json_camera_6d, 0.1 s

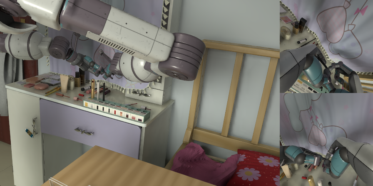R -165 -90 1449, -56 47 68, 49 -48 73, 0, tips 24 47 133, 28 68 135, 9 56 79. L -183 -104 1448, 87 49 -2, 8 -18 -98, 9, tips 24 -37 133, 26 -79 135, 9 -54 92. Base. Camera 551, 8 -94 -33
{"right": {"position": [-0.165, -0.090, 1.449], "rotation": [-0.668, -0.743, -0.038, 0.490, -0.478, 0.729], "gripper": 0.000, "thumb": [0.024, 0.047, 0.133], "index": [0.028, 0.068, 0.135], "middle": [0.009, 0.056, 0.079]}, "left": {"position": [-0.183, -0.104, 1.448], "rotation": [0.481, -0.855, 0.195, 0.081, -0.178, -0.981], "gripper": 0.009, "thumb": [0.024, -0.037, 0.133], "index": [0.026, -0.079, 0.135], "middle": [0.009, -0.054, 0.092]}, "base": [0.000, 0.000, 0.000]}

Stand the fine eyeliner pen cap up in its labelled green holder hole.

{"right": {"position": [-0.165, -0.089, 1.449], "rotation": [-0.668, -0.743, -0.038, 0.490, -0.478, 0.729], "gripper": 0.000, "thumb": [0.025, 0.053, 0.131], "index": [0.029, 0.059, 0.128], "middle": [0.009, 0.056, 0.078]}, "left": {"position": [-0.182, -0.106, 1.448], "rotation": [0.481, -0.855, 0.195, 0.081, -0.178, -0.981], "gripper": 0.006, "thumb": [0.024, -0.039, 0.133], "index": [0.027, -0.075, 0.135], "middle": [0.009, -0.054, 0.093]}, "base": [0.000, 0.000, 0.000]}
